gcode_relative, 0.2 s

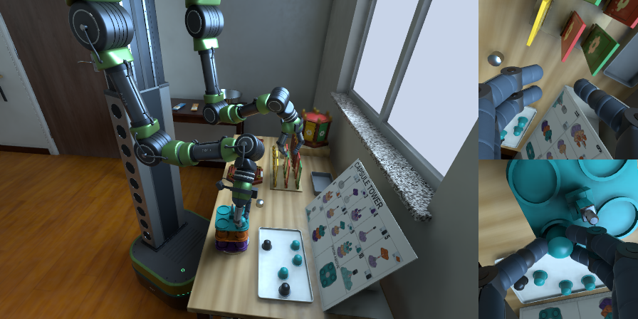R 523 -179 143, 0 0 -100, -28 96 0, 18, tips 0 -18 145, 12 16 146, -12 18 147. L 521 217 203, 9 -9 -99, 67 74 -1, 30, tips 0 24 146, 12 -23 146, -12 -23 147. Base. Camera 809 -675 722, -44 73 -53, 85 53 3

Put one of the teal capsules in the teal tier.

T1 G91 G1 X0.0 Y0.0 Z0.0 A0.0 B0.0 C0.0 S2.6
T1 M100 (thumb) 0.0 -2.7 1.3
T1 M100 (middle) 0.0 2.3 0.8
T2 G91 G1 X0.0 Y0.0 Z0.0 A0.0 B0.0 C0.0 S30.3
